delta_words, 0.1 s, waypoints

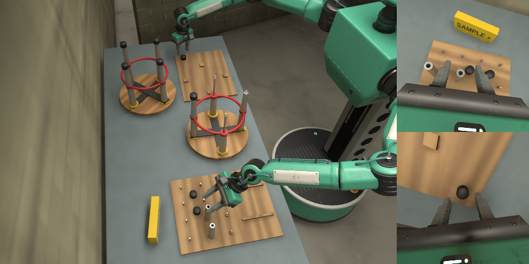R -79 1117 1435, 0 100 0, -75 0 -66, 47. L 37 1044 508, -68 71 -18, -26 0 97, 47. Base. Camera 1172, 0 79 62, 100 0 0

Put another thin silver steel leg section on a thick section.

R right 0 cw 1 L down 2 near 2 tipaway 0 B500500500
